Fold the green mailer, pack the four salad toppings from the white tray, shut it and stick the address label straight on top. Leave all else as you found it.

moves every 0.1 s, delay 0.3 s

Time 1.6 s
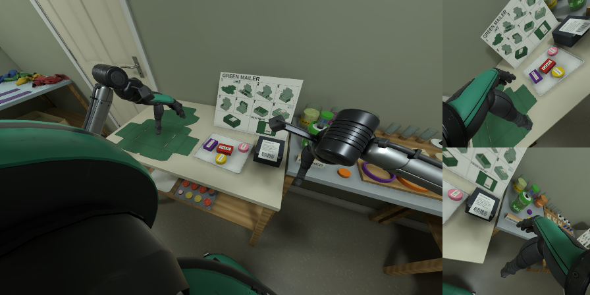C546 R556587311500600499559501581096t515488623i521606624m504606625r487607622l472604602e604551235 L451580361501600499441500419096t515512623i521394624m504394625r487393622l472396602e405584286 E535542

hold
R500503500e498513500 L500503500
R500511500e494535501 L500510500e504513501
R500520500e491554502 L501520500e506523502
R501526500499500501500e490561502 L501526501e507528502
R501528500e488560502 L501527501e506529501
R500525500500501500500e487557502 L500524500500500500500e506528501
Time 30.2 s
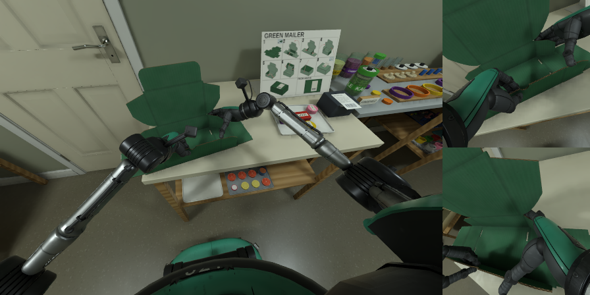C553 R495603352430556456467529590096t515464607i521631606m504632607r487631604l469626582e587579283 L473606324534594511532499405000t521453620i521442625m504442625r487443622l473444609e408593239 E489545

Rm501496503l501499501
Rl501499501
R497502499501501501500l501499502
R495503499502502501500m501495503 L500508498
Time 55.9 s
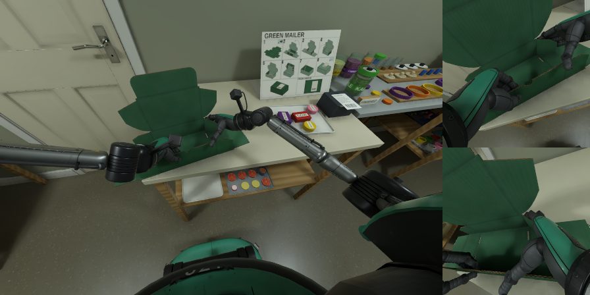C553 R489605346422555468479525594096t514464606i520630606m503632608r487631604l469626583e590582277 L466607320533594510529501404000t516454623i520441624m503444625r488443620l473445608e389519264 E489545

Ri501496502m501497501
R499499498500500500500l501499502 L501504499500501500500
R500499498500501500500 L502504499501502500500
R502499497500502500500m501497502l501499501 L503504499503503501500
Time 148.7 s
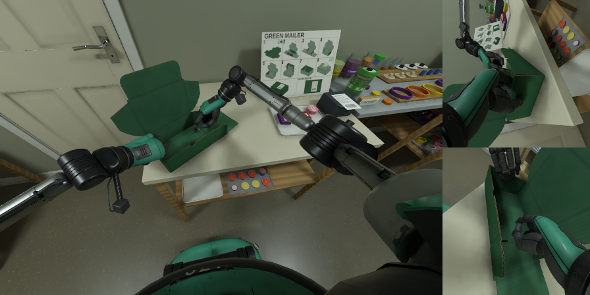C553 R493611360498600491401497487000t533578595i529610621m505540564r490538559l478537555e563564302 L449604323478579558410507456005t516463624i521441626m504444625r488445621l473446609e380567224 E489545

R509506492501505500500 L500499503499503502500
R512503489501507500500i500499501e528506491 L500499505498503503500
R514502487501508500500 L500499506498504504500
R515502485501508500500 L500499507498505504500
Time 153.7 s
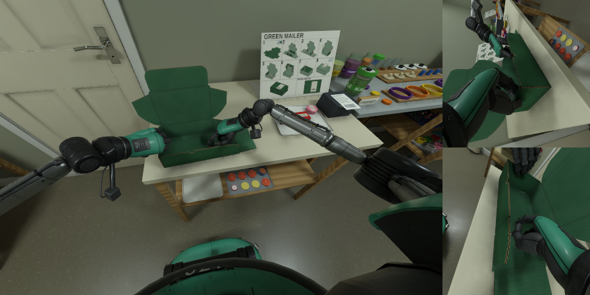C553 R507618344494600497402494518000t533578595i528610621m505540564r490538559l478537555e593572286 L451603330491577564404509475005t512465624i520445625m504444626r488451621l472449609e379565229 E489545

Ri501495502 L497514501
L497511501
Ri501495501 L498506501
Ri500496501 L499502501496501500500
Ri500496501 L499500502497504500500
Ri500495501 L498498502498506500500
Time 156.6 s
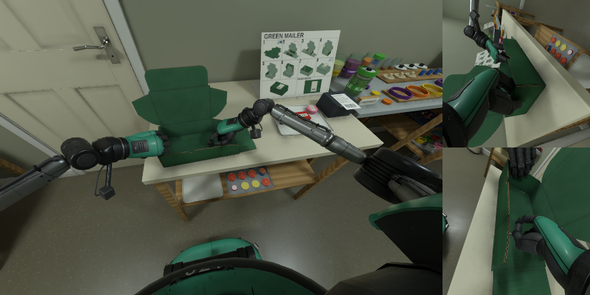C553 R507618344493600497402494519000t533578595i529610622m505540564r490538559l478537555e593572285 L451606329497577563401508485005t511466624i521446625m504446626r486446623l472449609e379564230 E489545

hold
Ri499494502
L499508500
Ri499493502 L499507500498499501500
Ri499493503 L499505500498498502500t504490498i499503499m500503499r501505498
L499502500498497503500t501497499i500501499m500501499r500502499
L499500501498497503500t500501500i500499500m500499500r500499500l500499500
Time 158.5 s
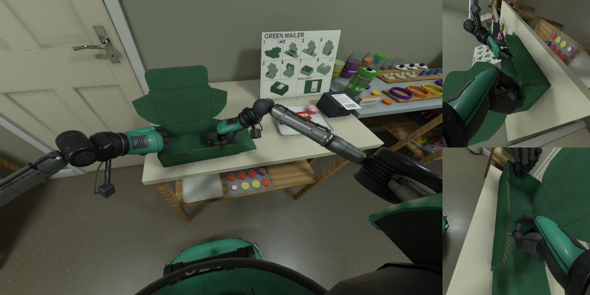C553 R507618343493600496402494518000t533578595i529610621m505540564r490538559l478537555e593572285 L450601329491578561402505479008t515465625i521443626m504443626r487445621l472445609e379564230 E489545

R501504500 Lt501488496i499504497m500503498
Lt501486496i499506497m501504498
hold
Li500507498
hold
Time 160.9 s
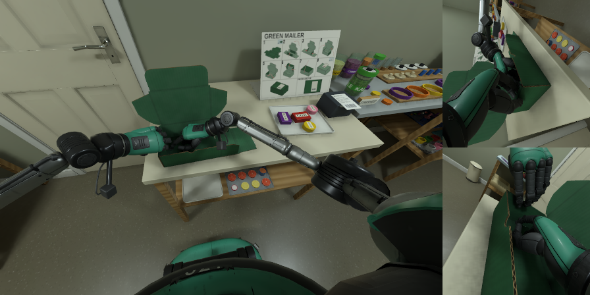C553 R470620339467594499406467507000t533578595i529610622m505540564r490538559l478537555e574582288 L451602329490578562403505478005t514463624i521444625m504443625r487449622l473447609e379564230 E489545

hold
R498501500i500502499 L499506500
hold
hold
Ri500504498 L499507500
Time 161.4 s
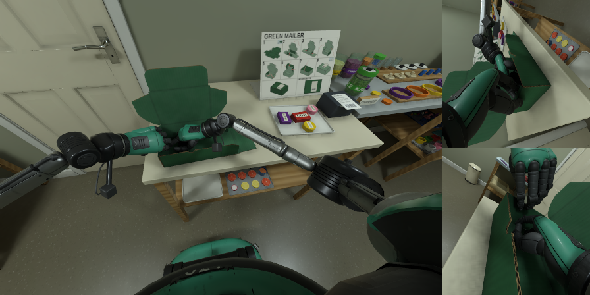C553 R467620338466594499406466507000t533578595i529608622m505540564r490538559l478537555e571583288 L450602329490578562403505478005t514464624i521444625m504443625r487449622l473447609e379564230 E489545

L499508500498499500500
Ri500505498 L499510500498498500500t505488497m500504499
Ri500504498 L499512499499497500500
L498514499
L498514499t506487496r501502499
Ri501505499 L498515500
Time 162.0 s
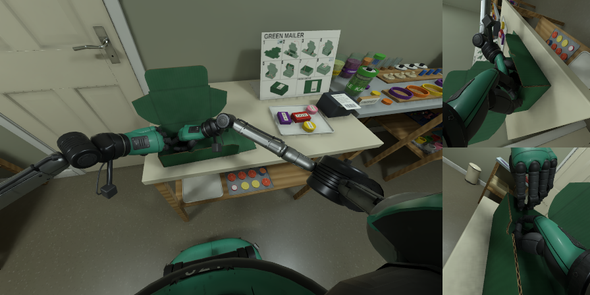C553 R467620338466594499406466507000t533578595i528608622m505540564r490538559l478537555e571583288 L450602329489578562403505477005t514464624i521444625m504443625r487449622l473447609e379565230 E489545

L498516500t502487496
R498500501
L497516499
Ri502506498
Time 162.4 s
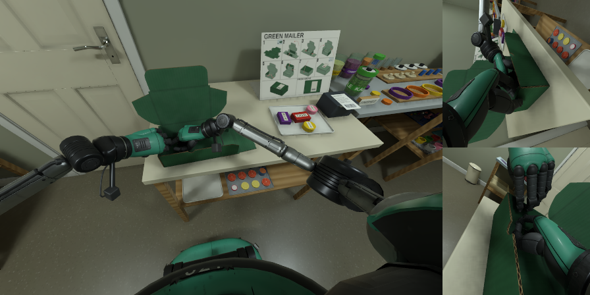C553 R467620338466594499406466507000t533578595i528608621m505540564r490538559l478537555e571583288 L450603330489577563403506475005t514464625i521444625m504443626r487448622l473447609e380565230 E489545

hold
Ri502507497
hold
hold
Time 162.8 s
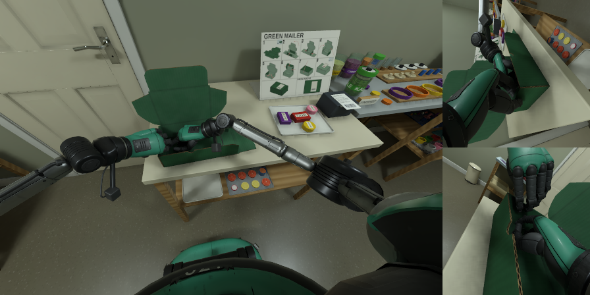C553 R467620338466594499406466508000t533578595i528608622m505540564r490538559l478537555e571583288 L450603330489576564403506476005t513464624i521444625m504443626r487448622l473447609e379565229 E489545

Ri502508497 L498516499
R499500501i502508496 L498517499t503489497i499504499m500503499r501502500
L498518498
Ri502508496
L499519498
Ri502508497
Ri502507497
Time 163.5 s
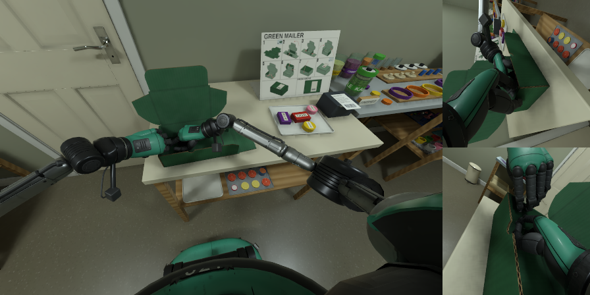C553 R467620338466594499406466508000t533578595i528609621m505540564r490538559l478537555e571583288 L450603330489576564403506475005t513464624i521444625m504443626r487448622l473447609e379566229 E489545

Lt503489497
hold
hold
Ri502507498
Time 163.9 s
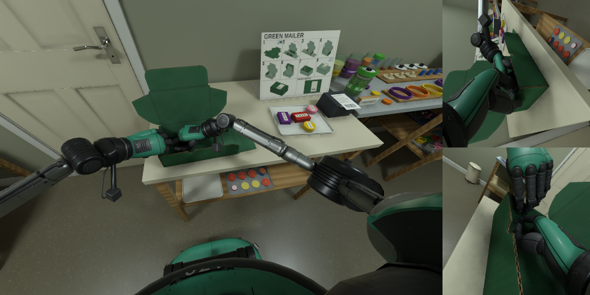C553 R467620338466594499406466508000t533578595i529609621m505540564r490538559l478537555e571583288 L450603330488576564403506475005t512464625i520444625m504443626r487448622l473447609e380566229 E489545

R499499501 L498517498t504486496i500506498m501504498r501502499
R504498503 L498515498t505476491i500511496m501507497r501503499
R510495504i502508497 L498512498495500499500t504477491
R520492508i501507496 L498509498t502493498i500503499m500502499r500501500
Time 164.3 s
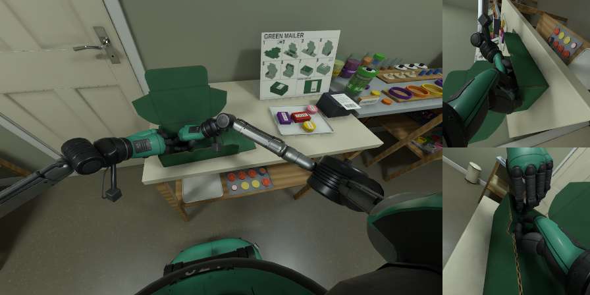C553 R467620338466594499406466508000t533578595i529609622m505540564r490538559l478537555e571583288 L450603330488576564403506475005t512464625i520444625m504443626r487448622l473447609e380566229 E489545

R529489510i499497501 L498505499496500499500t500501500i499499500m499499500r501500500l500499500
R539485513i498494502 L498502499497500499500t500502500i499499500m499499500r500499500l500498500
R546483514i499494503 L499500499t500503500i499498500m500498500r500498500l500497500
R551482515 L499499499t500503500i500498500m500498500r500497500l500497500
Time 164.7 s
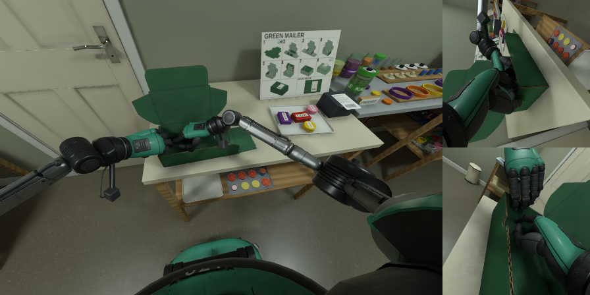C553 R475616340466594499406466507000t533578595i530616619m505540564r490538559l478537555e577581287 L450603329490577563403507476006t512464624i521443626m504442626r487447622l473447609e380565229 E489545

R553483515e529485495 L499496500498500500500t501505500i500494500m500495500r500495500l500494500
R553483515499500500500 L500491500496500500500t502509500i500490500m500490500r501490499l498487500
R551484514498502500500 L501486499493500500500t502509500i500490500m500490500r501485500l500489500
R544486512496505501500 L501481499489500499500t502507500l500491500
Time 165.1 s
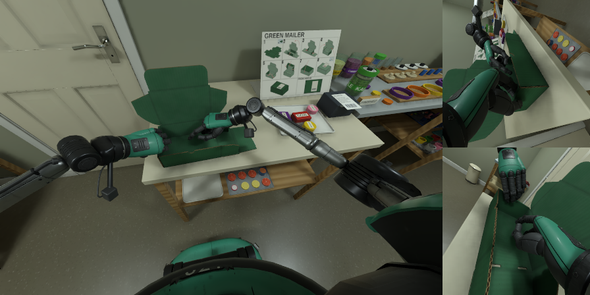C553 R493610345466594499406466507000t533578595i529611621m505540564r490538559l478537555e586578285 L450603328490578561403507476012t512467624i520441626m504440626r487445622l473443609e379564229 E489545

R535489509493509501500 L502478498486498498500l501494500
R523493505490514502500 L505479497485494495500t501501500
R514495503488518503500 L509483497485488493500i501499500
R508497500486521504500 L511489497488481490500
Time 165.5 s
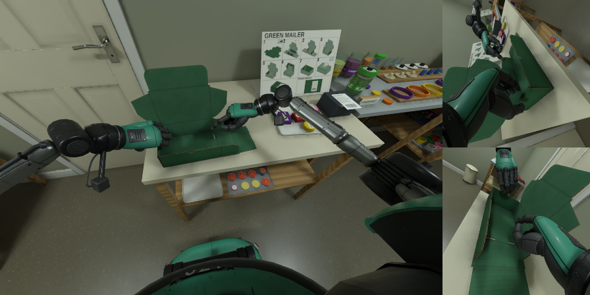C553 R513603350465593498407465513000t533578595i529610622m505540564r490538559l478537555e596572282 L450596328491585551403505475031t514476624i520431626m504429626r488430622l473431609e379563232 E489545

R506496500485523505500e517491487 L513494497491476488500e504504505
R505496499485524505500 L514497497492472487500
R505496499485524505500 L515497498493470487500
R505497498484525505500 L515498497493470486500
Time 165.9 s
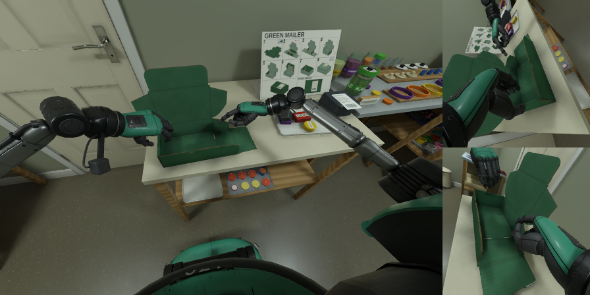C553 R518601350458590491417466544000t533578595i529610622m505540564r490538559l478537555e603570277 L454591325493594532411509455033t515477624i521430626m504429626r488429622l473428609e381564238 E489545

R505497499484525505500 L515498497493469486500
R505497499484524505500 L515498497492469486500
R505497498484524506500 L515499497492469486500
R505496498484524506500 L514499497493470486500
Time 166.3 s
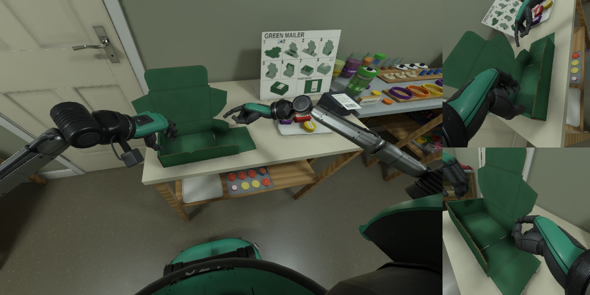C553 R520599350446583488445475580000t533578595i529610622m505540564r490538559l478537555e611564270 L461590323502598518446516417033t515477624i521429626m504429626r488429622l473427609e385570240 E489545

R505496498485523505500 L514499497493471487500
R505496499487521504500 L515501498493473488500
R504497499488518504500 L517504498494476489500e523516513
R503498500491514503500 L517511499496482492500e520514509
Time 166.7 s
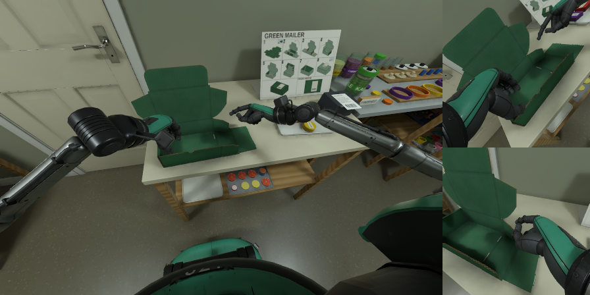C553 R522597349435576490476492597000t533578595i529610622m505540564r490538559l478537555e615558267 L467589322516598511490512401033t515477624i521429626m504429626r488429622l473427609e394578244 E489545

R502499500494509502500 L516518501497487495500e517513504
R501499499 L514525501498493497500
R500499499499501500500 L511527501t500497500i500504500m500504500r500503500l500502500
L505525500t500494500i500507500m500506500r500505500l500504500
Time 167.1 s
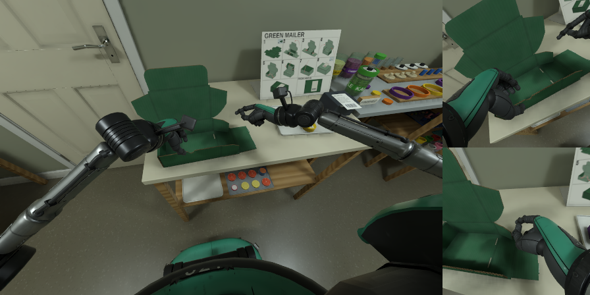C553 R523596349431572494495503600000t533578595i529610622m505540564r490538559l478537555e616557266 L474592321525596509517505402033t515477624i521429626m504429626r488429622l473427609e400583247 E489545

L502519500m500506500r500505500l500505500
L500512499t500495500i500507499m500507499r500505500l500505500
L500506500t500495500i500507499m500507499r500505500l500505500
Li500506500m500506500r500505500l500505500
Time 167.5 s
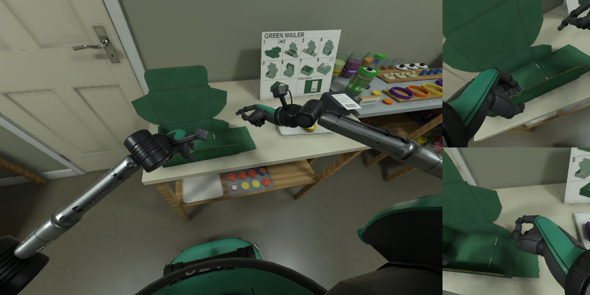C553 R523596349430572494497505600000t533578595i529610622m505540564r490538559l478537555e617557266 L477604322526596509521504402022t515472624i521435626m504434626r488433622l473431609e404588245 E489545

Lt500495500i500504500m500505500r500505500l500505500
Lt500495500i500498500m500505500r500505500l500505500
Lt500495500m500506500r500505500l500505500
L500501499t500495500m500506500r500505500l500505500
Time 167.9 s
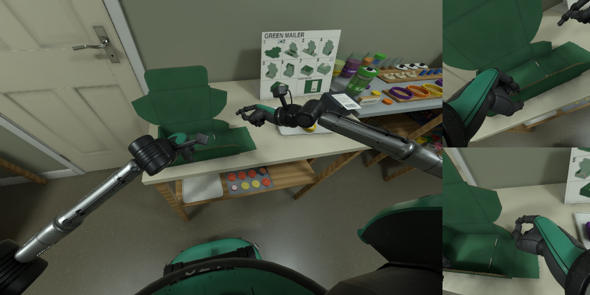C553 R523596349430572494497505600000t533578595i529610622m505540564r490538559l478537555e617557266 L477605322526596509521504402010t515467625i521442626m504442626r488439622l473437609e404588244 E489545

Lt500495500r500505500l500505500
L500502500t500495500m501500499r500505500l500505500
L500503500t501488495i499506498m501505497
L500504500t503476489i499513496m501508496
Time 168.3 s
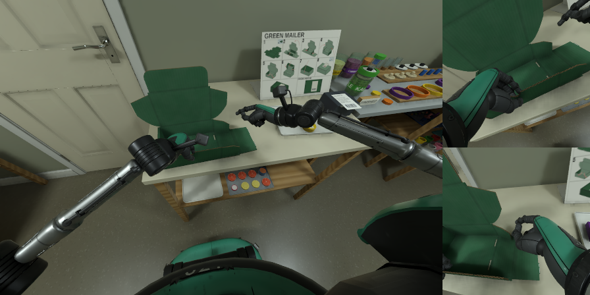C553 R523596349430572494497505600000t533578595i529610622m505540564r490538559l478537555e616557266 L477606322526596509521504402004t515462625i521439625m503447626r488445622l473443609e404588244 E489545

L500504500t504467482i499517493m501511495r501506497
Lt504469483m501512494r501507497
Li499511495l500501500
hold
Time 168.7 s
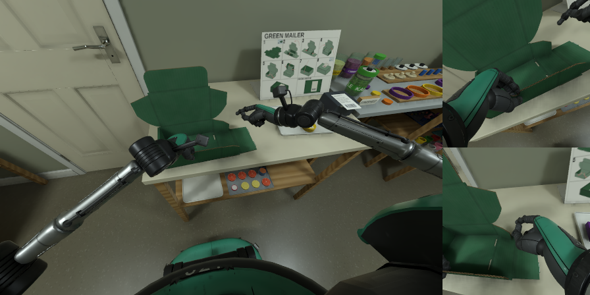C553 R523596349430572494497505600000t533578595i529610622m505540564r490538559l478537555e616557266 L478606322526596509521504402000t516459624i521446623m504447625r487447622l473447609e404588244 E489545

hold
Rt500498502i499501499 Lt503470484l501502499
Rt500481519i498506496m500501514r500499506l500500501
Rt495440532i495513491m500520540r499506531l501498514
Rt487405518i493514490m499560549r497541554l498517544
Rt483407494i494514490m499580531r497581543l493561546
Rt487442483i497508493m499566506r499581516l490585516
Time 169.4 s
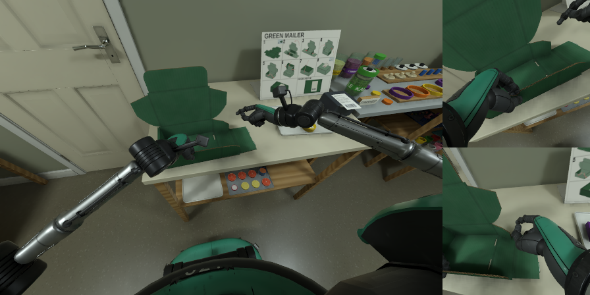C553 R523596349430572494497505600000t533574600i528612620m505540567r490537560l478537555e616557266 L478606322526596510520504402000t516459623i520446623m505447625r487448622l473448609e404588244 E489545

Rt494474485l494568488
Rt499491493m500516493r501518493l499530482
Rt503496496m500508496r500510494l501509491
Rl500506494
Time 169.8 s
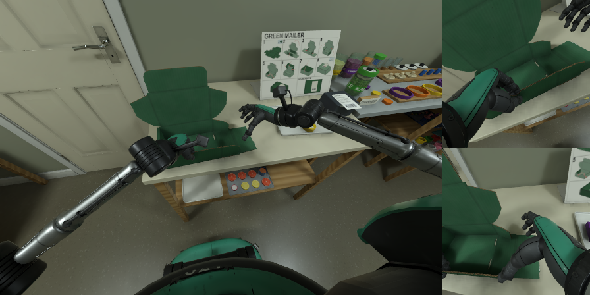C553 R523596349430572494497505600096t516469612i521629608m504620613r487616612l470605600e616557266 L478606322526596510520504402000t516459623i520446623m505447625r487448622l473448609e404588244 E489545

Rl499504496 Lr501507496
Rt495500499r500502499l499502497
R498503500t496500500
R494508499500499501500 L499503500
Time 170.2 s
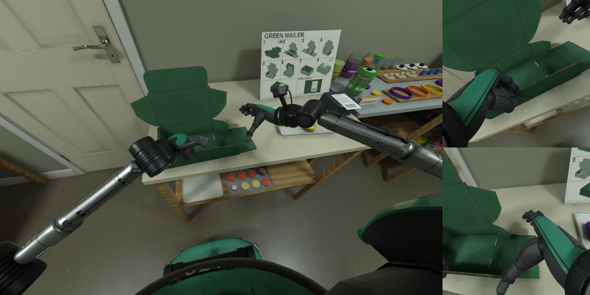C553 R523596349430572494497505600096t518463607i521630607m504630608r488629605l470623586e616557266 L478606322526596510520504402000t516459623i520446623m505447625r487448622l473448609e404588244 E489545

R489515497500497502500l500501500
R485520496500496502500e492512505 L499504500
R481522497500494503500
R479521498501493503500t500502501i500498502m500498502r500497502l501498502
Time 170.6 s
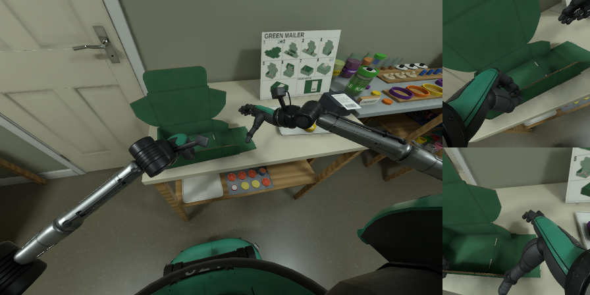C553 R522597349430571494497505600096t515464607i521630607m504630608r488631604l469625583e616558266 L478606322526596510520504402000t516459623i520446623m505447625r487448621l473448609e404588244 E489545

R481517499501493503500i500499501m500499500r500496503l501498502 L499505500
R486510501500494502500t500508505i500496503m500497501r500494505l501497504
R492503503500496501500t500503503i500497503m500496503r500497503l501498503
R495502503500498500500t500507506i500494505m500494506r500496504l501497503
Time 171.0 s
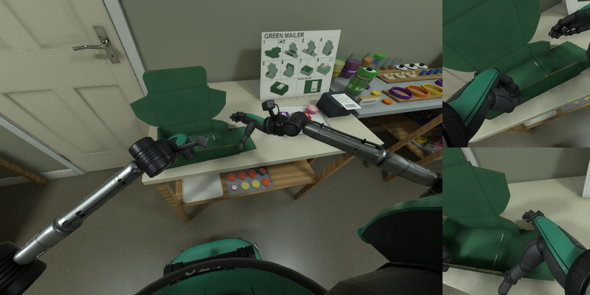C553 R515606348428568489488504599096t515464607i521629607m504630608r488630605l470623585e612564269 L478606322526596510520504402000t516459623i520446623m505447625r487448621l473448609e404588244 E489545

R497501503t500510508m500492508r500495504l501496504
R498500504499500500500t500507506i500494505m500495505r500495504l500496504
R499500505t500499499m500495504r500494504l500496504
R499499505500501500500t500496496i500494505m500494504r500495504l500495504
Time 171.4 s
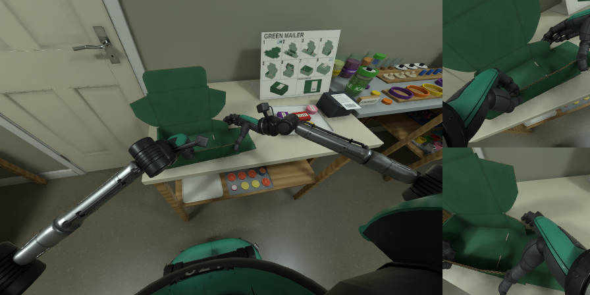C553 R511608349428567483481504598096t515467609i521624612m504624613r488624610l472617592e608567272 L477606322526596510520505402000t516459623i520446623m505447625r487448621l473448609e404588244 E489545

R500498504500502500500i500494504m500494504r500495504l500495504
R500498504500503500500i500492505m500493504r500494504l500496503 Lt502471485
R499498503500504499500i500493504m500494503r500494503l500495503
R498498502500505499500i500493504m500493504r500492504l500496503
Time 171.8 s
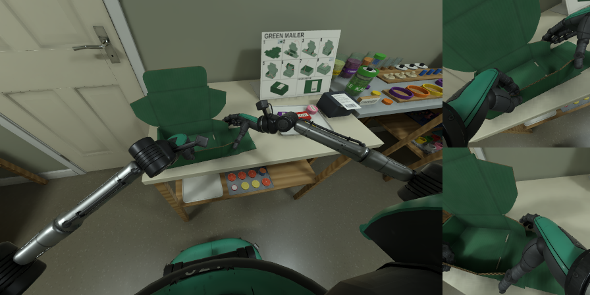C553 R511607350428567482481505598096t515467610i521619616m504618619r488618615l472613596e608568273 L478606322526596510520504402000t516459623i520446623m505447625r487448621l473448609e404588244 E489545

R498498501500505500500i500494503l500496503
R497499501499505500500i500493503m500494502r500494502l500495503
R497499501499506499500t501500500m500495501r500495501
R497499501499506499500i500495501m500493500r500494500l500496502
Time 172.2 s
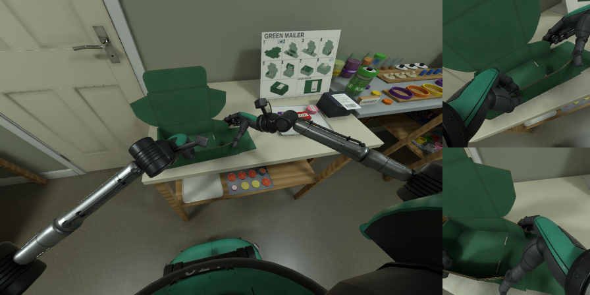C553 R510606351427567487487505599096t514466608i521609623m504609624r488609620l472607601e607568272 L477606322526596510520505402000t516459623i520446623m505447625r487448621l473448609e404588244 E489545

R497499501500505500500t502500500i500492501r500495500l500495503
R497499501500504500500t502500500m500495500r500495500l500496502
R497500501500503500500i500499500m500499500r499494500l501496502
R498500501500503500500t501505504i500498501m500499501
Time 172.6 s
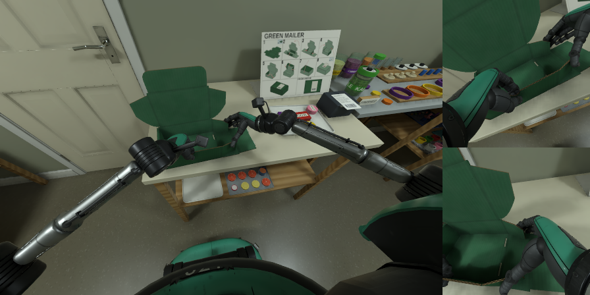C553 R510606351427568491493507600096t513465607i521603625m504603625r488603622l472601604e607569272 L477606322526596510520504402000t516459623i520446623m505447625r487448621l473448609e404588244 E489545

Rt501507505i500497501m500498500r500499500l500501499
Rt501508505i500495501
R499501500t501506504m500498500r500498500l499500500
Rt500502502i500499500
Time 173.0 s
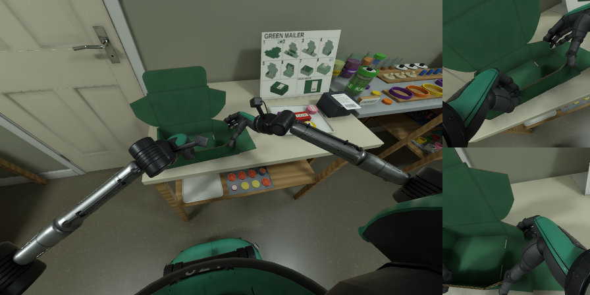C553 R509606352426567494498507600096t514464607i521598626m504599625r487596621l473595607e607570272 L477606322526596510520505402000t516459623i520446623m505447625r487448621l473448609e404588244 E489545

hold
Rl500502499
Rm500501500
hold
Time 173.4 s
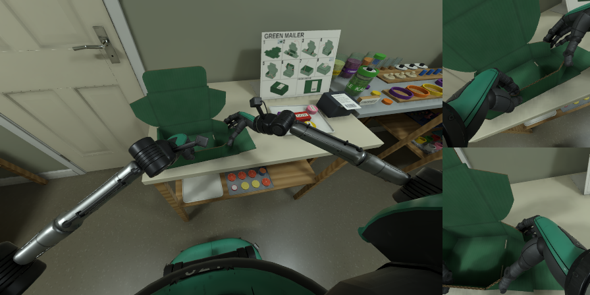C553 R509606352426567494498507600096t515469610i521594626m504597626r487594621l472593608e607570272 L477606322526596510520505402000t516459623i520446623m505447625r487448621l473448609e404588244 E489545

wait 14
Lt501472485m499511495r502508496
hold
Lm500510496
Lm502506498r501507497
hold
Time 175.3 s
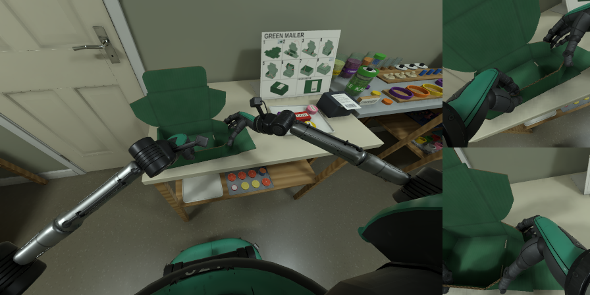C553 R509606352426567494498507600096t515469611i521594626m504597626r487594621l473592608e607570272 L477606322526596510520505402000t516459623i520446623m504447625r487448621l473448609e404588244 E489545

Lt502472486m502508497r501506497
hold
Li500511495m501510496
hold
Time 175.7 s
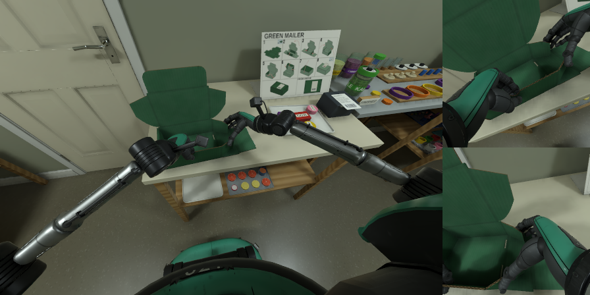C553 R509606352426567494498507600096t515469611i521594626m504597626r487594621l473593608e607570272 L477606322526596510520504402000t515459623i520446623m504447625r488448621l473448609e404588244 E489545

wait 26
Lt501473487m501511495l501502499
hold
hold
hold
hold
hold
hold
Lm500512494r500505497l500501500
hold
hold
R500501499500499500500 Lm501510495
R500501497501498500500
R502501495501496500500
R503501492501494500500
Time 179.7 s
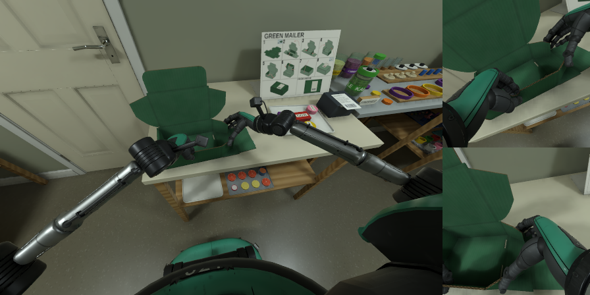C553 R509606351426567493497507600096t515468611i521595626m504597626r487594621l473593608e607570272 L477606322526596510520504402000t515459623i521446623m504448625r488448621l473449609e404588244 E489545

R504501490501492500500
R504500489500491501500
R504499491500492501500t499501500i500499500
R503499493501494501500
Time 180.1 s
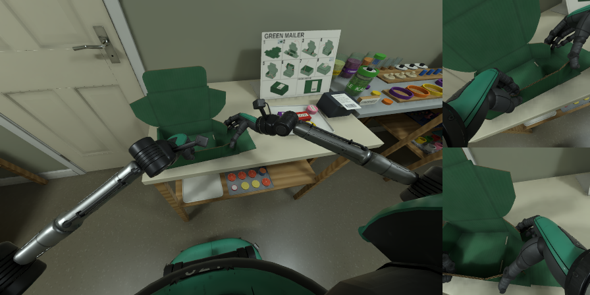C553 R510606349427568489491506599096t516469611i521595626m504597626r487594621l473593608e608568271 L477606322527596510520504402000t515459623i521446623m504448625r488448621l473449609e404588244 E489545

R502500495501496500500
R501500497500498500500
Lm500511495r501505498l501502499
hold
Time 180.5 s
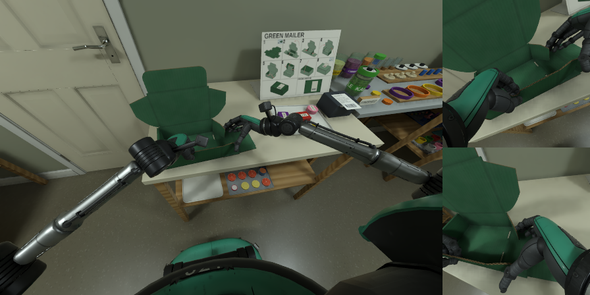C553 R512606345428567482481505598096t515470611i521596626m504597626r487594621l473593608e611565270 L477606322527596510520504402000t515459623i521446623m504448625r488448621l473449609e404588243 E489545

hold
Lm501509496
hold
hold
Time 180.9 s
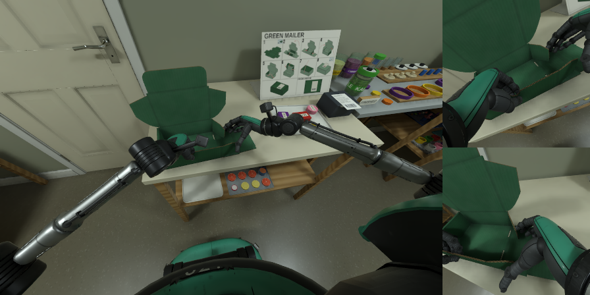C553 R512606344428567482480505598096t515470611i521596626m504597626r487594621l473593608e611564270 L478606322527596510520504402000t515459623i521447623m502448625r488448621l473449609e404588243 E489545

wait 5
R501499498
R502498497t500496498i500502500m500498500
R502498498t500502503m500496500
Rt500506506
Ri500501500
Rt500505503
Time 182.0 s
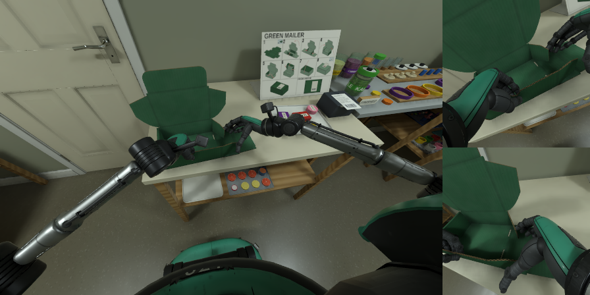C553 R513605344428567482480506598096t515468610i521598626m504597626r487594621l473593608e612564269 L478606322527596510520504402000t515459623i521447623m502448625r488448621l473449609e404588244 E489545

Rt500505503
Rt500511505
hold
Rt500509504
